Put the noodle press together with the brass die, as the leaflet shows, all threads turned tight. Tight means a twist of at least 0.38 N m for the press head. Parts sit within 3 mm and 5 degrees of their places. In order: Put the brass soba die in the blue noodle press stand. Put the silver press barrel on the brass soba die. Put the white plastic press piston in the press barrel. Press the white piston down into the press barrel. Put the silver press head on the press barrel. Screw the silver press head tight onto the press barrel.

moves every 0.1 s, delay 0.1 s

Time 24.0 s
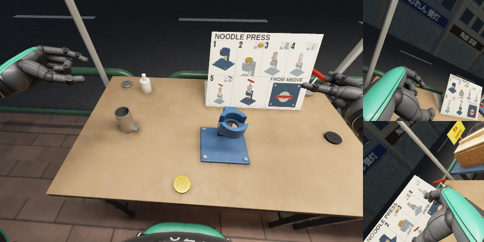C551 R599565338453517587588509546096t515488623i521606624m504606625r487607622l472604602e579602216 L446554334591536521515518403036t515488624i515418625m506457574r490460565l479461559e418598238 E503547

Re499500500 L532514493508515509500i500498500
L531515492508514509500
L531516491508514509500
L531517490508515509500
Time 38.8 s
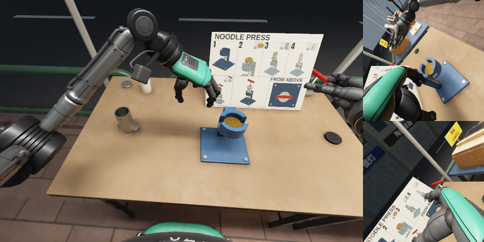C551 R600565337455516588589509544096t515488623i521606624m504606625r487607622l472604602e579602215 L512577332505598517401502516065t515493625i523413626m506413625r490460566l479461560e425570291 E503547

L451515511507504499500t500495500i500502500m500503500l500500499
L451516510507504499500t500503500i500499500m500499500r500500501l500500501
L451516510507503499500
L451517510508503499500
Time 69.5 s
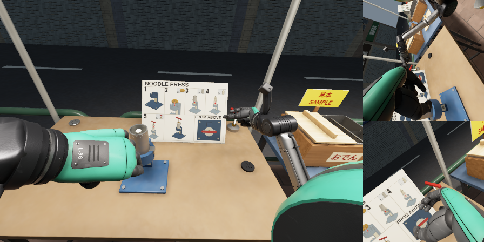C535 R560582383436550559572512568036t515521624i524571625m506572625r490540566l479539560e584603266 L479564297488586549403500475011t515472624i515435625m506457574r490460566l479461560e399565235 E470531

R543511519489512488500t500503500m500497500e516486523
R536511527489511489500t500503499i500498499m500497499r500500499e513484531
R527512536489511489500t501514497i499493498m500494498r500500497l500500498e508480540
R518513545490511489500t500501500i500499500m500499500r500500499l500500499
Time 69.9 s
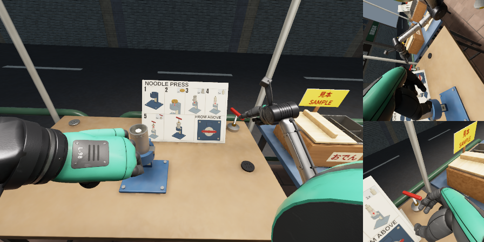C535 R578588393455568558584510553027t515526624i524567625m506568625r490540566l479539560e590597276 L479564297488586549403500475011t515472624i515435625m506457574r490460566l479461560e399565235 E470531

R510512551491510489500t500507499i499497500m500496499r500500499l500500499
R504513552492509491500t499494501i500504501m500502501r500500502l500500501
R502513551494507492500t500496501
R501512546495505493500r500500501
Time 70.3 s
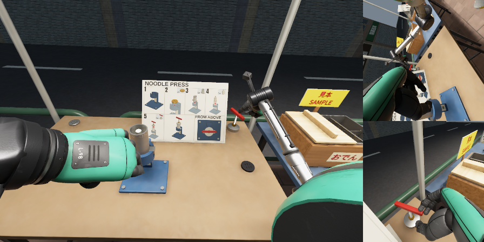C535 R583595414473580553592504540022t515529623i523566625m506566625r490540566l479539559e588587296 L479564297488586549403500475011t515472624i515435625m506457574r490460566l479461560e399565235 E470531

R500510539497504495500
R499507529498503497500
R498505518499502498500
R498503510
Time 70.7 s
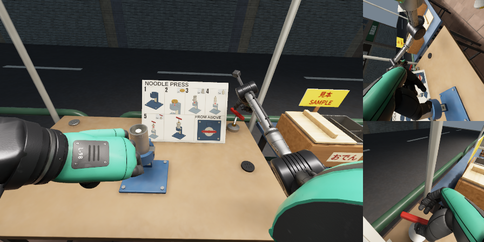C535 R584599428481585549594501535027t515526624i523568625m506567625r490540566l479539560e578578311 L479564297488586549403500475011t515472624i515435625m506457574r490460566l479461560e399565235 E470531

hold
hold
hold
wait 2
R500502499
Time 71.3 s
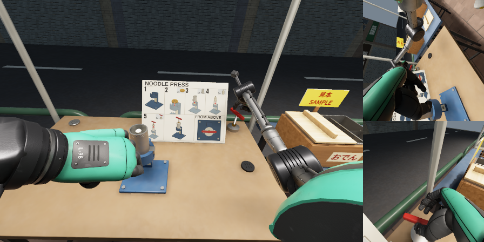C535 R583600430482585550594500534027t515526624i523568625m506567625r490540566l479539560e576576313 L479564297488586549403500475011t515472624i515435625m506457574r490460566l479461560e399565235 E470531

R501505499500501500500
R501510498
R501514498t500504500i500498500m500498500
R501516499t500506500i500496500m500495500
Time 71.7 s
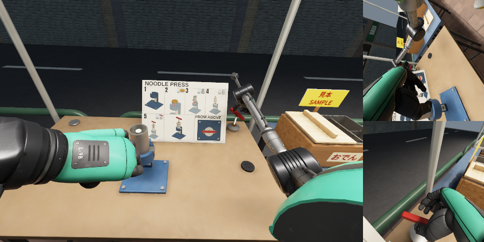C535 R584603429482585550594500534027t515526624i523568625m506567625r490540566l479539560e576577313 L479564297488586549403500475011t515472624i515435625m506457574r490460566l479461560e399565235 E470531

R500513499i500496500
R500508500t500505500i500496500m500495500
R500504500t500504500i500496500m501500500
Rt500504500i500495500m500501500
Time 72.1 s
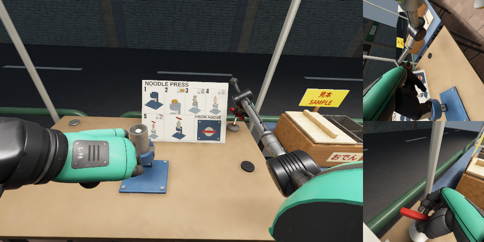C535 R584608429482585550594500533015t515533624i523563625m506563625r490540566l479539560e576578312 L479564297488586549403500475011t515472624i515435625m506457574r490460566l479461560e399565235 E470531

Rt500504500i501500500m500501500
Rt500508497i499496498m500495498r500500499l500500499
Rt501517493i498491496m500490496r500500497l500500497
R500500500t502523489i498486495m499487494l501500497
Rt502522491m499488495r500500497
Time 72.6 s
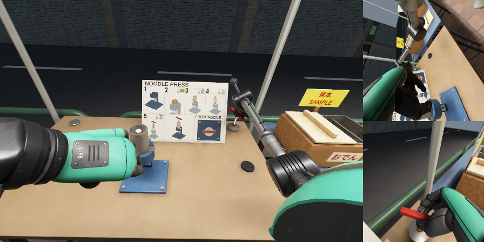C535 R584608429482585550594500533012t515536624i523562625m507562625r490540565l478539558e576578312 L479564297488586549403500475011t515472624i515435625m506457574r490460566l479461560e399565235 E470531

Rr500500497l501501498
Rl501500498
Rr500500497l500500498
R500499499r500500497l500500498
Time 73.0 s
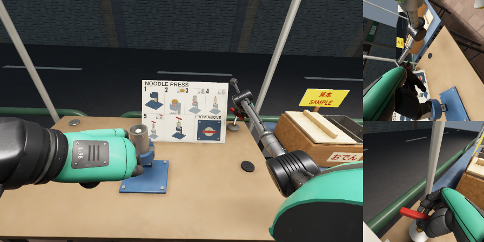C535 R584608429482585550594500533011t515536624i524561625m507561625r490540561l479540555e575578312 L479564297488586549403500475011t515472624i515435625m506457574r490460566l479461560e399565235 E470531

hold
Rt503522491r500501498l500501498
hold
hold
R500495500r500501499l500501499
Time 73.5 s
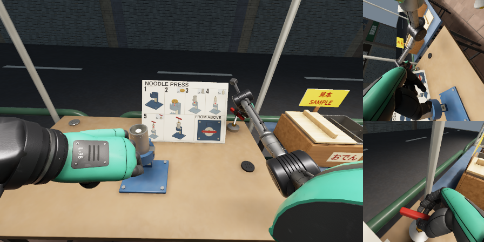C535 R584608429482585550594500533011t516536624i524561625m507561625r490541558l479541552e576579312 L479564297488586549403500475011t515472624i515435625m506457574r490460566l479461560e399565235 E470531

R500491499
R499484496501499500500
R499478490500496500500r499501499l500500499e515501493
R498473477500491500500e526505483
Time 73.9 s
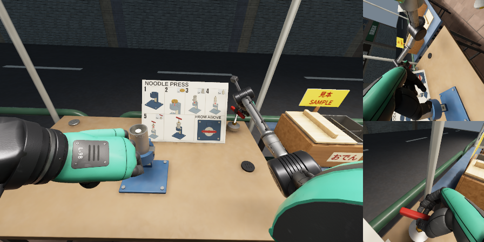C535 R584604428482585550594500535011t515536624i524561625m507561625r490541557l478542552e576578311 L479564297488586549403500475011t515472624i515435625m506457574r490460566l479461560e399565235 E470531

R497470465500487500500
R496468458500483500500
R495468456499481501500
R493469457499481501500
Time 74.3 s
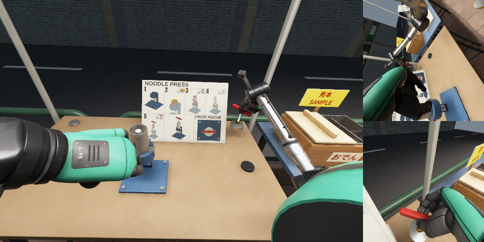C535 R582592413472585545585499553011t515536624i524561625m507561625r490542556l478542551e589582301 L479564297488586549403500475011t515472624i515435625m506457574r490460566l479461560e399565235 E470531

R490470459500481500500
R484473463500481500500
R478476467499481500500
R470480472499481500500
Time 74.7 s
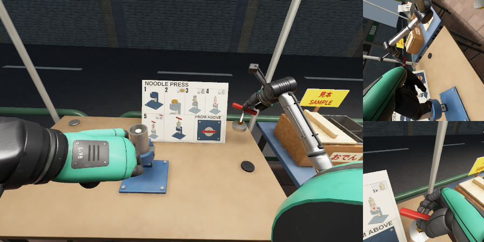C535 R576580397461585536568499574011t515536624i524561625m507561625r490542556l478542551e597584290 L479564297488586549403500475011t515472624i515435625m506457574r490460566l479461560e399565235 E470531

R463484477499481501500
R457487481499481501500
R453489484500481500500e500496506
R456491487500483500500e500495507
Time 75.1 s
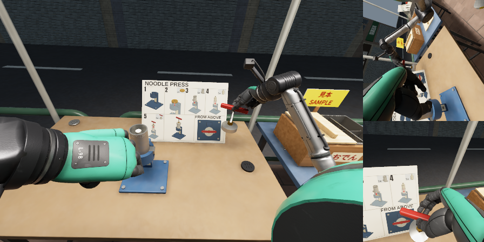C535 R559575387453585524545500589011t515536624i524561625m507561625r490542556l478542551e598584289 L479564297488586549403500475011t515472624i515435625m506457574r490460566l479461560e399565235 E470531

R462493489500486501500e498496508
R473494492500490501500
R483496495500494501500
R493496498500497501500
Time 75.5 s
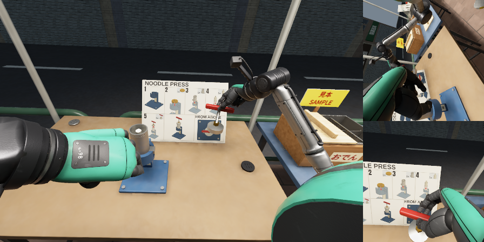C535 R545572383450585515529500596011t515536624i524561625m507561625r490542556l478542551e597583292 L479564297488586549403500475011t515472624i515435625m506457574r490460566l479461560e399565235 E470531

R498498499t504523491r500501499
hold
hold
R500496500 L500498499
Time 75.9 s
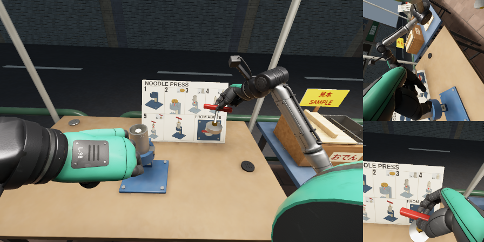C535 R543572382449585514527500596011t515536624i524561625m507561625r490543556l478542551e597583292 L479564297488586549403500475011t515472624i515435625m506457574r490460566l479461560e399565235 E470531

R500491500e497495501 L500493499e500492499
R500484499e494490500 L500486499e500483496
R500477499501500500500e494484499 L500479499e500476494
R501473498e494480501 L500475498e501474496
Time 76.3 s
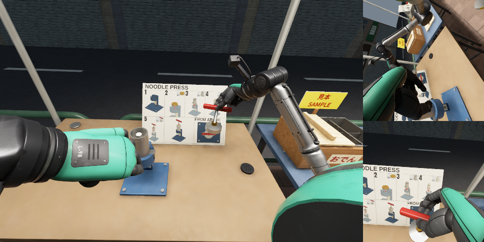C535 R543572383449585514527500596011t515536624i524561625m507561625r490543556l478542551e595585294 L479563298488586549403500475011t515472624i515435625m506457574r490460566l479461560e399566236 E470531

R501471498e495479503 L500472499e501473498
R500475499e496480502 L500475500e501476498
R499480500e497481500 L500481500e501479496
R500480500e497481499 L500482500e501480495
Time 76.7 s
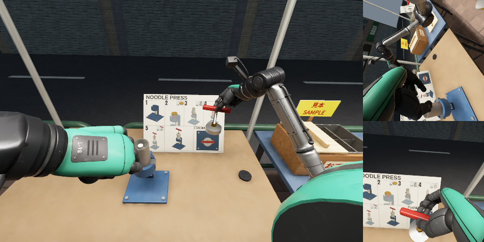C533 R541571386449585514527500596011t515536624i524561625m507561625r490543556l478542551e591586297 L477562301488586549403500475011t515472624i515435625m506457574r490460566l479461560e397564237 E470531

R500478500e496480499 L500480499e501478495
R500477499e496479500 L500478499e501477496
R500478499e497479500 L500479499e501477496
R500479500e497480500 L499479500e500478497
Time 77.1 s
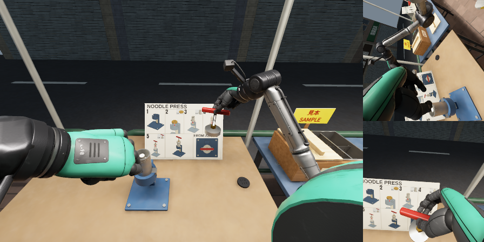C532 R540572388449585514527500596011t515536624i524561625m507561625r490543556l478542551e589587299 L476563303488586549403500475011t515472624i515435625m506457574r490460566l479461560e397565237 E470531

R500480500e496481499 L499481500e500479496
R500480500e496481499 L499481500e500479497
R500479499e495481500 L500480500e501479497
R500482499e495483498 L500483500e500481496
